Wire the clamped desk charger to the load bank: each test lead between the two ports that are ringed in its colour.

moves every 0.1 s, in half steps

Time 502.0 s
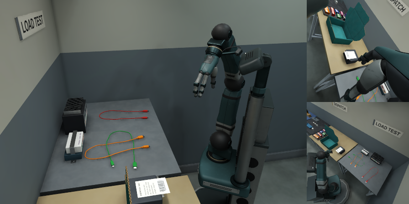C525 R554588464501600500435500424096t515488623i521606624m504606625e606605532

hold
Rm500498500
Ri498500500m500481499
Ri496500500m500456485
Ri495500500m501444462
Ri496500500m502457456
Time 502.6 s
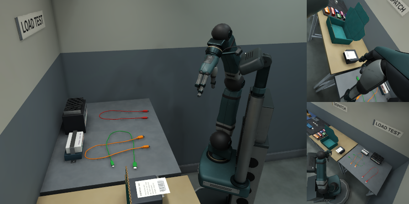C525 R554588464501600500435500424077t515488623i517605624m505554602e606605532

Rm502480467
hold
Rm501498493
Rm500500495
R500498500
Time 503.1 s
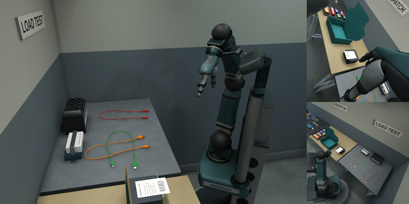C525 R554588464501600500435500424072t515488623i516605624m506544575e606605532

R500492500e500492500
R500484500e500484500
R500478500e501476502
R500470500e501470502
R500462500e501462502
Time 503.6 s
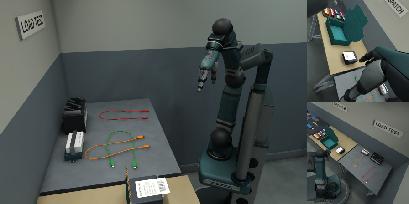C525 R554582464501600500435500424072t515488623i516605624m506544574e606600531

R500456500e499456498
R500450500e496454495
R500446500e494454492
R500448500e496454495
R500456500e500456500
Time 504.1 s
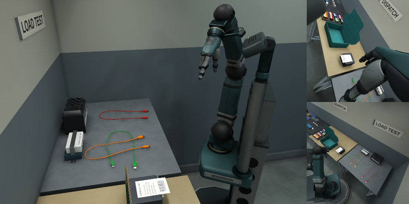C525 R554569464501600500435500424072t515488623i516605624m506544574e605589530

R501458502e501458502
R501458502e500458500
R500456500e499458498
R500458500e500458500
R500460500e501458502
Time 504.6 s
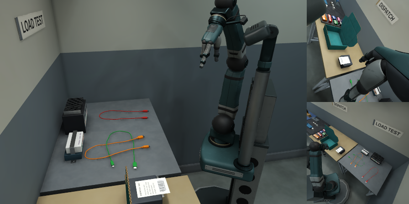C525 R554558464501600500435500424072t515488623i516605624m506544574e605578530

R500458500e500458500
R500458500e500458500
R500458500e501458502
R500460500e503458503
R500456500e500456500
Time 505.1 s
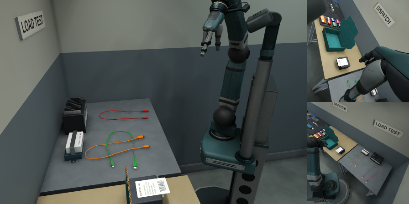C525 R554548464501600500435500424072t515488623i516605624m506544574e605566530

R500456500e500456500
R500454500e499456498
R500456500e500456500
R500458500e501456502
R500458500e501456502
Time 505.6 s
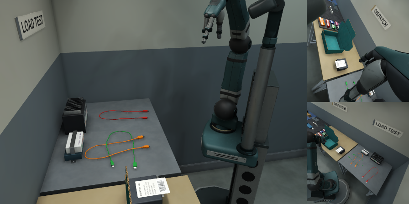C525 R554536464501600500435500424072t515488623i516605624m506544574e605555530

R501454502e500456500
R500456500e501456502
R500454500e500456500
R500454500e499456498
R500456500e500456500
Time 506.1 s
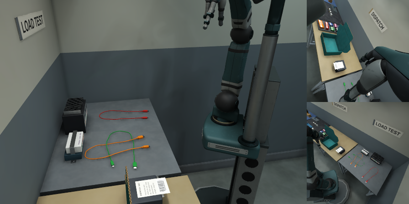C525 R554524464501600500435500424072t515488623i516605624m506544574e605543530

R500460500e503456503
R501458502e501456502
R501456502e500458500
R500456500e499458498
R499458498e500458500
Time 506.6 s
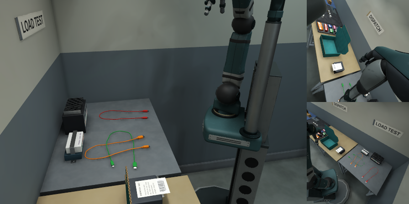C525 R554513464501600500435500424072t515488623i516605624m506544574e605532530

R500458500e500456500
R500460500e503458503
R500464500e505458507
R500470500e508460508
R500478500e505472507
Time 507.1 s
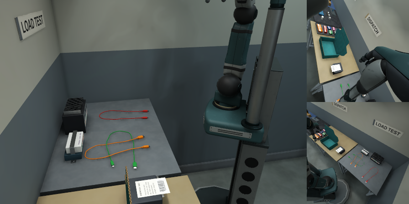C525 R554504464501600500435500424072t515488623i516605624m506544574e606521531

R501486502e501484502
hold
R500496500
hold
hold
hold
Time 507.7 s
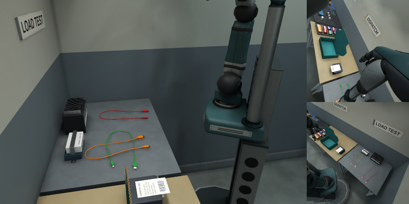C525 R554503464501600500435500424072t515488623i516605624m506544574e606519532

R484514483t500511501i500483501
R470530465
R459542454499502498500t500513501i500485501
R459546452t500512500i500488500
R459552452499502498500t500513500i500487500
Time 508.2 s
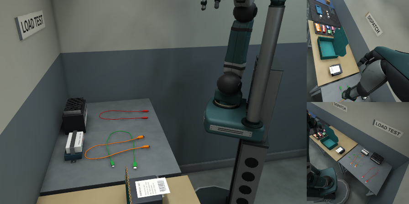C525 R547511455501600500434501425048t515502624i516586625m506544574e605519529

R459556452t500513500i500489500
R457562449t500512500i500495500
R458568450499502498500t500504500i500496500
R456574456499504498500t501517497i501481496m500500497
R448578463499506498500t500502500i500499500m500499500
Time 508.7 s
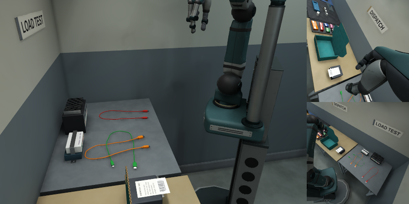C525 R536528443503600500433502426026t515517624i516572625m506544574e601518526

R440580475498510501500t501510499i501492499m500500499
R431580490498514501500t499495501i499510502m500500502
R424578505498518501500
R420578520498520501500m500500501
R417576535500522500500
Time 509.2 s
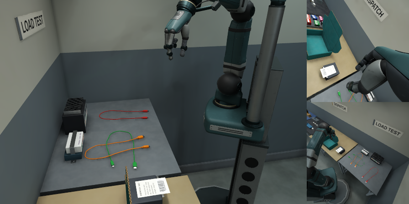C525 R518548440504600498424502435025t515519624i515574626m506544574e599518522

R417572550500524500500
R418568562498526501500
R420566572498526501500
R423562582498528501500
R427560589498528501500
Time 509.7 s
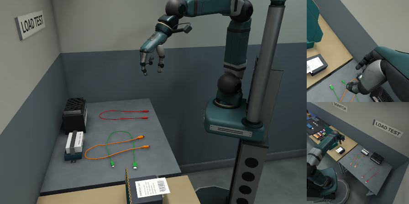C525 R498566455504600496411502454026t515518624i515575626m506544574e596518519

R432558597499528503500
R437556604501528502500
R445552612501530502500
R450550614500530500500
R459548619501530502500
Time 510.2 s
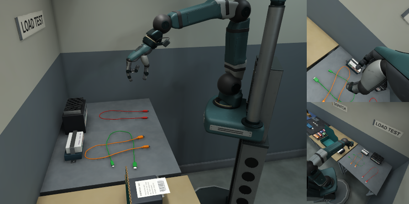C525 R483581480503600495402501479026t515518624i515575626m506544574e593518518

R466546620501530502500
R473544624501530502500
R480544623501528502500
R488544622501528502500
R497540623501528502500
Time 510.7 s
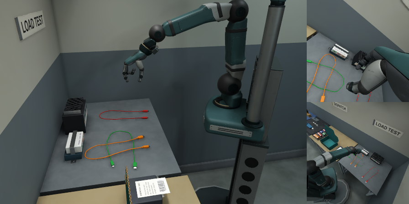C525 R477593508500600493400501504026t515518624i515575626m506544574e591518518

R503540622501528502500
R509540620500528500500
R515538615500528500500
R521536613501528502500
R527536608501526502500
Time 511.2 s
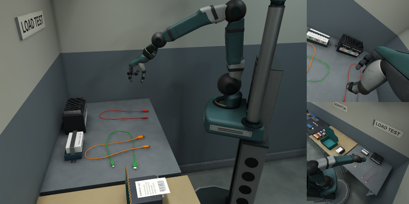C525 R479604536498600493404500529026t515518624i515575626m506544574e589518520

R532534604501526502500
R534532598500524500500
R539532594500524500500
R541530587501522502500
R543530582503522501500
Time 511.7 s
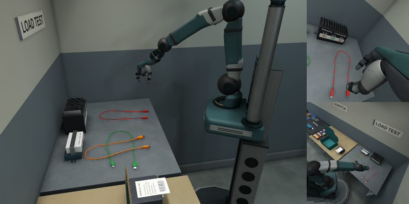C525 R487612559495600493413499549026t515518624i515575626m506544574e588518522

R545528577502520499500
R545526572500520500500
R544524564500520500500
R542520554500516500500
R527512534502510499500
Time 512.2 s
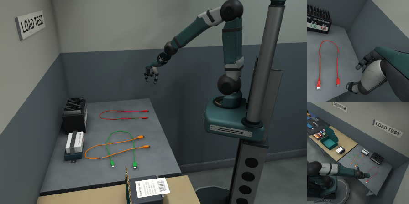C525 R498619576494600494422499563026t515518624i515575626m506544574e588518524

R513504516
hold
hold
hold
hold
R481512491498502505500t500513500i500487500
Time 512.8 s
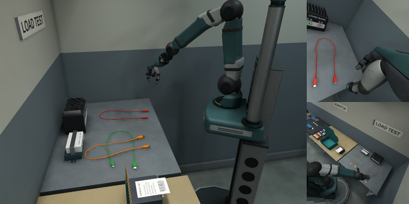C525 R500620578494600495423499564026t515518624i515575626m506544574e588518524

R459528480494506511500
R434546467487510516500t500512500i500486500
R415556457485510521500t500506500
R403566449482512525500i500495499
R397572445478512526500t500503500
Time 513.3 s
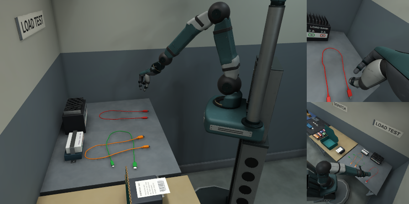C525 R482631569479597485429495570005t515532625i516560626m506544574e573522530

R394574442476512525500i501496499
R393574441476512525500t501508497i502490497m500500498
R394574442476512525500t500504499i500498499m500500499
R400574446477510523500t500501500i499503501m500500501
R411572453478508520500m500500501
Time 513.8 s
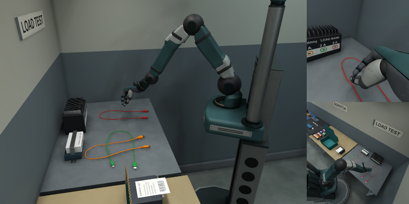C525 R454650555458585470438497578000t515537623i516554624m506544573e546536535

R424568458481508517500t500498501
R443554467486506514500
R459540480489504511500
R478520490
R494508496
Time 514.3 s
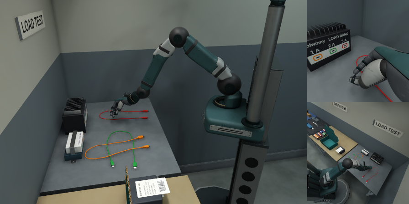C525 R440662547448577462441500581001t515535624i516558626m506544574e532549534

hold
hold
R500518500
R500536500
R498542501
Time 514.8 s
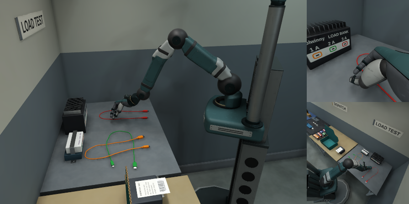C525 R441666547448577462441500581001t515535624i516558626m506544574e530551535

R499536503
R501532502
R503528501
R500518500
R500506500
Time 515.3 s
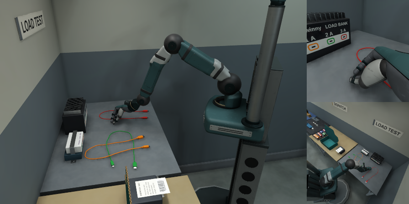C525 R440673547448577463441500581001t515535624i516558626m506544574e526557536

hold
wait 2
R500504500
R500508500
R500510500t499500500
R500500500
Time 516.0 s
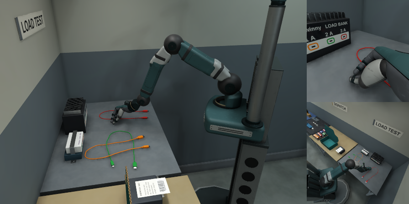C525 R440674547448576463441499581000t516536624i516558625m506544574e525557536

Ri500501500
Rt498499500
hold
hold
hold
R492502518500504500500
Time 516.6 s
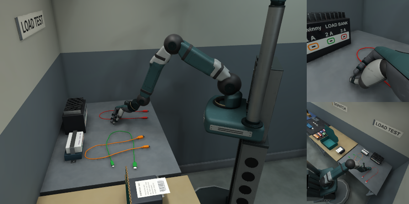C525 R440674547448577462441500581001t516535624i516558625m506544574e526557536

R483504537500506500500
R477504553500508500500t498500500
R473504561500508500500
R471504566500510500500
R471504566500508500500t496502500
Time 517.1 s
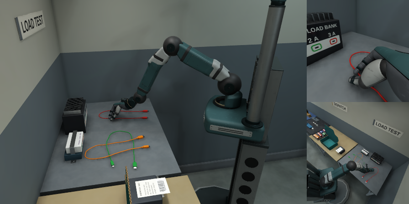C525 R435674559445576466447500585003t517533625i516558625m506544574e525561541

R473504565500508500500
R474504567500508500500
R472504568500508500500t495503499
R472504568502508499500
R474504567502508499500t495504499
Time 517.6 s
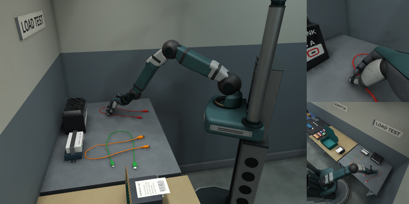C525 R427674575443577470453500588002t516534625i516558625m506544574e524566547

R474504567500508500500
R472506568500508500500
R473506570500508500500t496503499
R475506569503508501500
R481506569503508501500
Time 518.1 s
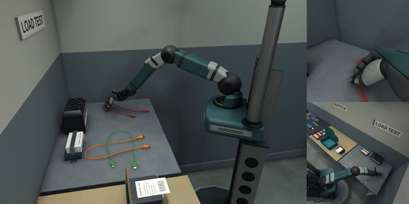C525 R420673592441577473459500591000t515535625i516558625m506544574e523575553

R503506564500508500500t496502498
R527506560500510500500
R549504551500510500500
R559504538500508500500
R566504523500508500500t497499500
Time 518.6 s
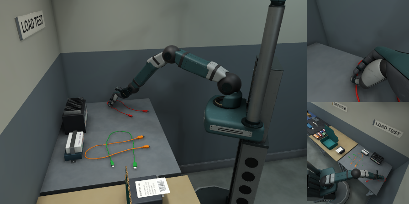C525 R427674605439576478467500594000t514538623i516558625m506544574e526574559

R568504508502506499500t497498501
R568504491t497497501
R564504476
R562504466t497496501i499501500
R560504462t498495501
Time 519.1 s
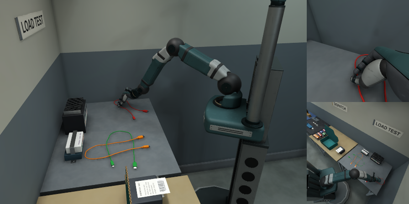C525 R443673602439576481469499595000t514538623i516559625m506544574e531564559

R560504462
R558504463t498495501
R556504462t498495501
R554504463
R547496467t498496501i500499500
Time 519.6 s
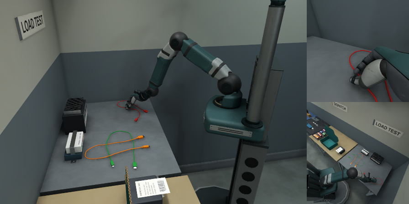C525 R457673593439577481469499595002t515535624i516559626m506544574e534557556

R539482473t498497501
R520454485t498498501
R506430493t501502500
R501414497
R503410497t502503499
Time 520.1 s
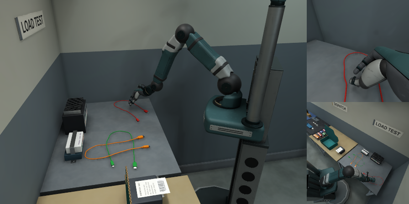C525 R463661590439577480469500595003t514533625i516559626m506544574e542545552

R503422497
R503444497
R501472497
hold
hold
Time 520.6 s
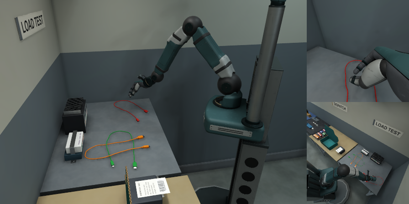C525 R463648589439577480469500595001t515535624i516559626m506544574e549537547

R498500501
R499500498t500494500i499506500
R502500488508490494500t500483500i499517500
R506502478516480487500
R511502463528468480500i500511500
R512502450535458475500
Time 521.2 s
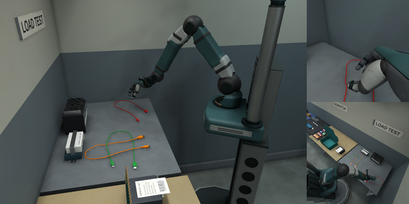C525 R465649585448584482457492590024t515520624i515574626m506544574e550536545

R514502440542448472500
R515506433548442469500
R517506430548438469500
R518508428548438469500
R518508428547436472500
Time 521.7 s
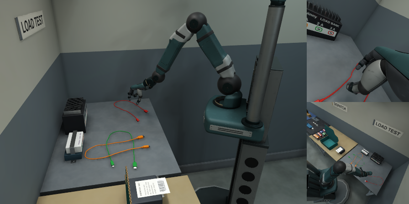C525 R471651570478597501416480550026t515518624i515575626m506544574e552532538

R519508425548436474500
R519510427546436476500
R519514431544438480500
R518520438540444481500
R516524446532450484500
